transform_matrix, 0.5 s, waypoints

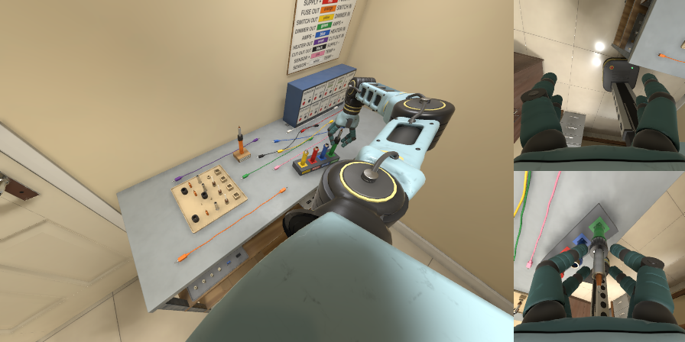R 184 -740 134, -4 10 -99, -92 -38 0, 29, tips 19 -23 131, 19 22 131, -19 22 131, -19 -22 131. L 391 268 328, 0 0 -100, 0 -100 0, 112, tips 19 66 131, 19 -66 131, -19 -66 131, -19 66 131. Base. Head -52 50. Camera 100 -62 619, 40 -51 -76, -78 -62 0
right matrix: 0.382 -0.923 -0.039 0.184 -0.918 -0.384 0.096 -0.740 -0.103 -0.001 -0.995 0.134; gripper: 0.029; thumb: 0.019 -0.023 0.131; index: 0.019 0.022 0.131; middle: -0.019 0.022 0.131; ring: -0.019 -0.022 0.131
left matrix: 1.000 0.001 -0.003 0.391 0.001 -1.000 0.000 0.268 -0.003 0.000 -1.000 0.328; gripper: 0.112; thumb: 0.019 0.066 0.131; index: 0.019 -0.066 0.131; middle: -0.019 -0.066 0.131; ring: -0.019 0.066 0.131
base: 0.000 0.000 0.000
head: -0.901 0.864

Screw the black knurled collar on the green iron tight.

right matrix: 0.588 -0.806 -0.063 0.181 -0.802 -0.592 0.086 -0.743 -0.106 0.000 -0.994 0.134; gripper: 0.005; thumb: 0.019 -0.014 0.129; index: 0.019 0.010 0.128; middle: -0.019 0.011 0.129; ring: -0.019 -0.011 0.129
head: -0.899 0.865
